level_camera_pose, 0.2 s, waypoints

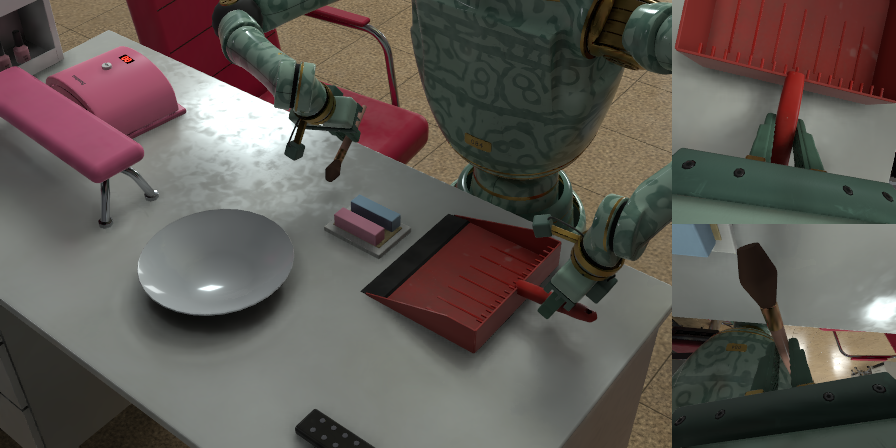R -15 962 1371, 39 79 47, -89 18 42, 13. L 283 1015 993, -30 92 25, 64 0 77, 22. Camera 1849, -3 65 76, 100 4 0
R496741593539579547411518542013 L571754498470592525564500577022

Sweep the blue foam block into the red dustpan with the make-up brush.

R499740589548576544419519556000 L571754498471593524564501576000
